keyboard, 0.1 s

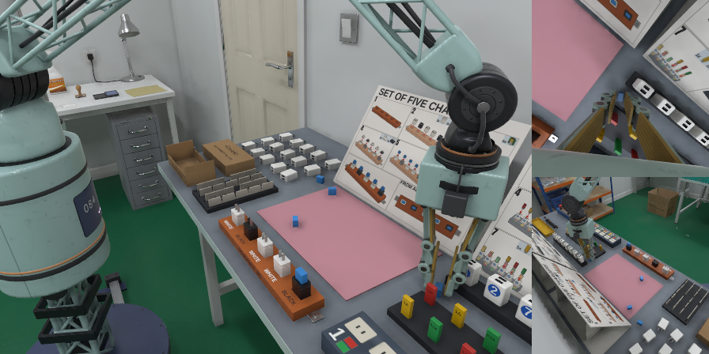R 295 501 545, 0 100 1, 86 1 -51, 22. Base. Camera 536, -2 45 89, 100 5 0

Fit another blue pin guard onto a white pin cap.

-
